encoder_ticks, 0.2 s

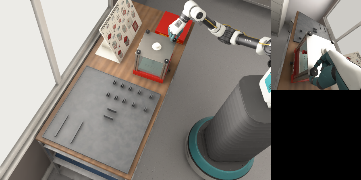R joints 40 47 93 69 -97 -26, 519 -420 236, 0 0 -100, 79 61 0, 15, tips 14 26 125, 15 67 126, 7 44 70, -10 41 62, -21 41 56. Torso joints 342. Base. Camera 940 754 1583, -10 -51 -86, -100 5 8
2499,2585,3109,2833,941,1752,15,14,26,125,15,67,126,7,44,70,-10,41,62,-21,41,56,342,0,0,2048

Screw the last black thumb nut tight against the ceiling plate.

2499,2584,3109,2832,941,1752,17,8,25,125,22,68,126,7,44,70,-10,41,62,-21,41,56,342,0,0,2048
